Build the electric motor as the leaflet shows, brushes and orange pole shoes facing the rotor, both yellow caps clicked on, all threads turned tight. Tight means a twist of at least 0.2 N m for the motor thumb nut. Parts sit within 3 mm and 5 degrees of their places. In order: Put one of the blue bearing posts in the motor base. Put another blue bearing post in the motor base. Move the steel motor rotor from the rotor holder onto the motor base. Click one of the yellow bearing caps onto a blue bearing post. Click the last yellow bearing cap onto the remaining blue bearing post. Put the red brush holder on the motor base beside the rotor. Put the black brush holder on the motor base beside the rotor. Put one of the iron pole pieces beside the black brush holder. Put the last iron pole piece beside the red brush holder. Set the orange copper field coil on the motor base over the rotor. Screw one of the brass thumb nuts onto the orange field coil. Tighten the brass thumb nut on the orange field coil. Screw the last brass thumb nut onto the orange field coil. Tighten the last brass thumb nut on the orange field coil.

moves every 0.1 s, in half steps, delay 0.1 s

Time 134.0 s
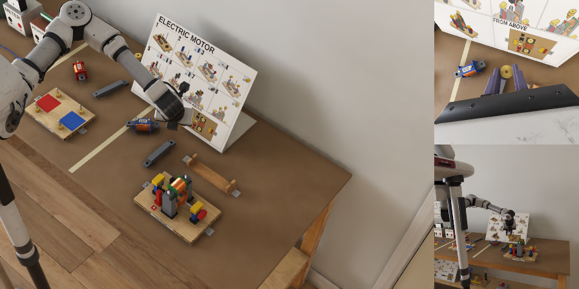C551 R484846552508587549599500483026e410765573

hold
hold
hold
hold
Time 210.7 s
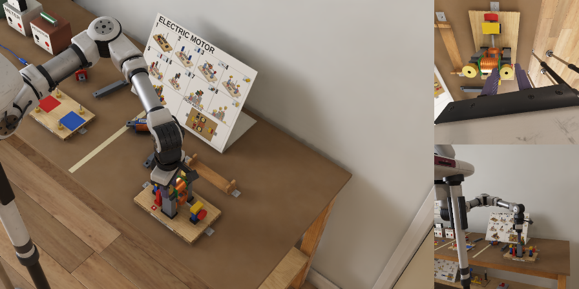C551 R480837479500600500468500405034e435764555

R500500500500392498500
R500500500500406498465
R500500500500432500500
R500500500498458500500
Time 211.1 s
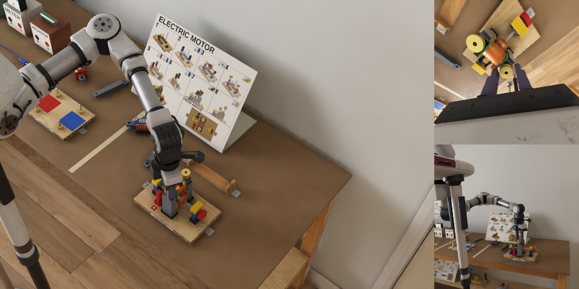C551 R480837479500600501543500410034e434761554

R500500500500480500500
hold
hold
hold
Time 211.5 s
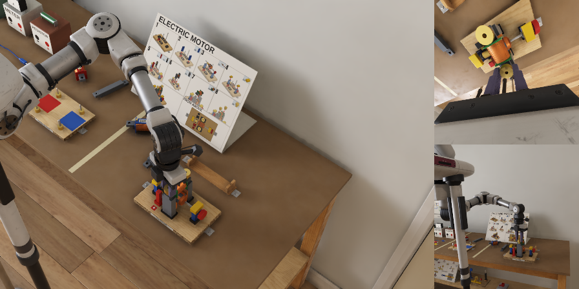C551 R480837479500600501560500420026e434760554

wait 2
R500500500500550500500
R500500500500598500500
R500500500500624500500
R500500498500626500500
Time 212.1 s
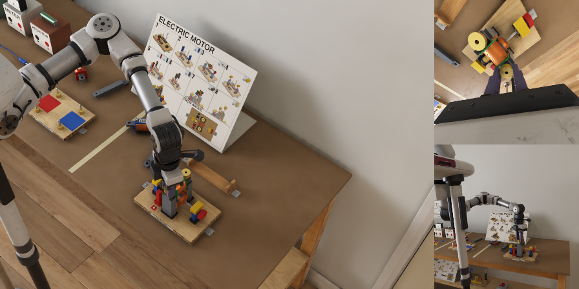C551 R480837479500600500541500409025e434761555

R500500498500626500500e500520504
R500500498502626500500
R500500500502626500500
R500500500502626500500
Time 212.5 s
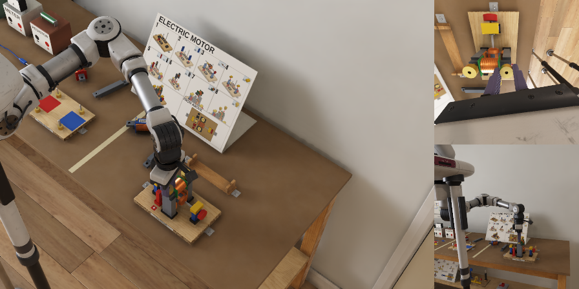C551 R480837479500600500447500416025e434764555

R500500498500626500500
R500500498500626500500
R500500498500626500500
R500500498500626500500
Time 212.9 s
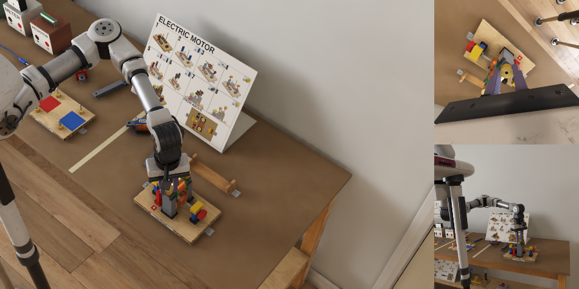C551 R480837479500600500403500477025e434766556

R500500498500626500500
R500500498502622500500
R500500498502608500500
R500500498500590500500
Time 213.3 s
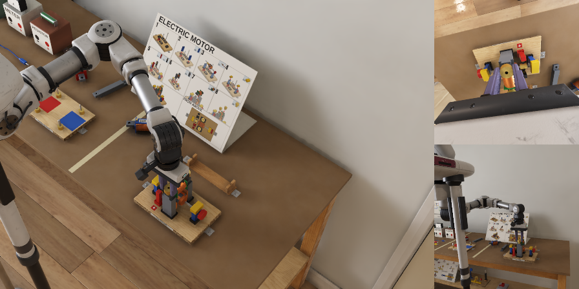C551 R480837479500600500427500568025e434768556

R500500498500576500500e500512502
R500500498500566500500
R500500498500556500500
R500500500500548500500
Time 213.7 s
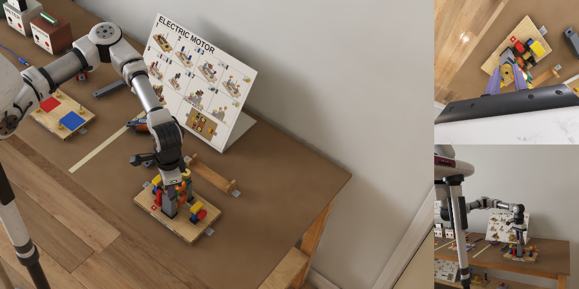C551 R480837479500600500474500597026e434770556

R500500500500532500500
R500500498500518500500
R500500498500510500500
R500500498500510500500
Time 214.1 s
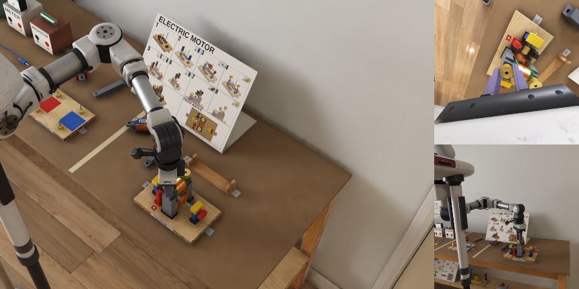C551 R480837479500600500497500600026e434770556

R500500500500510500500
R500500500500508500500
hold
R500500498500502500500
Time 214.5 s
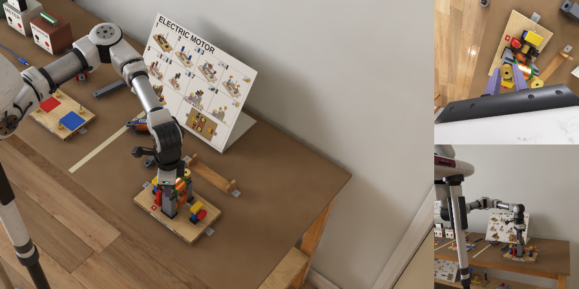C551 R480837479500600500504500600026e435770556

hold
hold
R500500500500538500500
R500500500500574500500
R502500498500592500500
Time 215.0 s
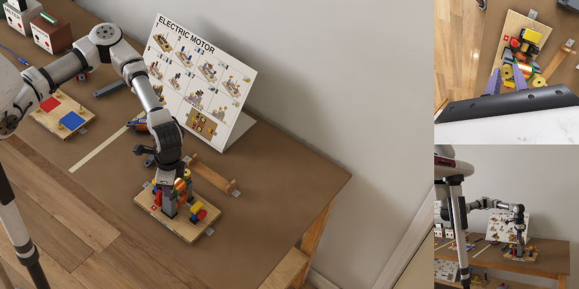C551 R480837479500600500520500598026e435770556

R500500498500590500500
R500500498500560500500
hold
R500500500500504500500
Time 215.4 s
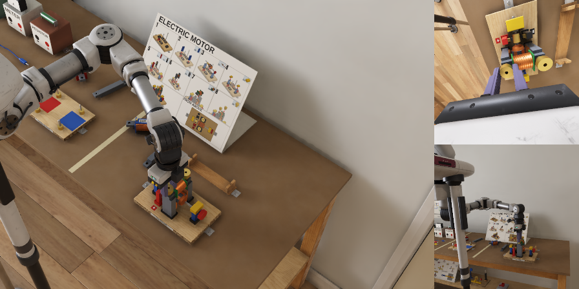C551 R480837479500600500564500576026e435771556

hold
R500500500500500500510
R500500500500500500509
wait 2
R500500500500494500500
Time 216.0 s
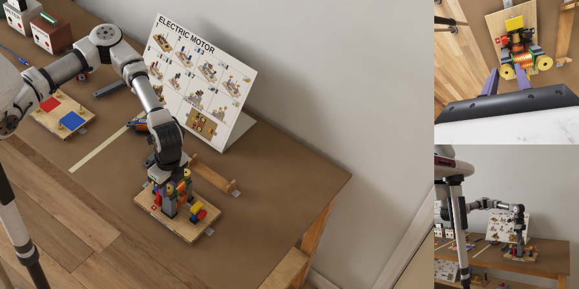C551 R480837479500600500565500576035e435771556

R500500500500458500500
R500500500500420500500
R500500500500398500500
R500500500500394500500e500500500
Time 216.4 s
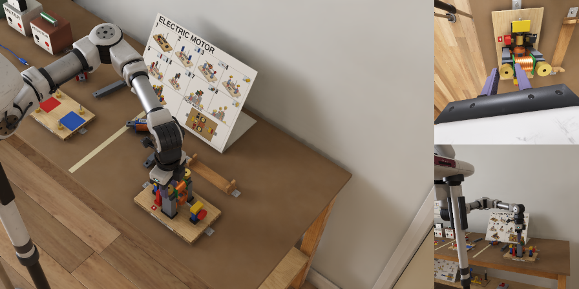C551 R480837479500600500549500587034e435770556

R500500500498400500500
R500500500498410500465
R500500500500434500500
R500500500500458500500
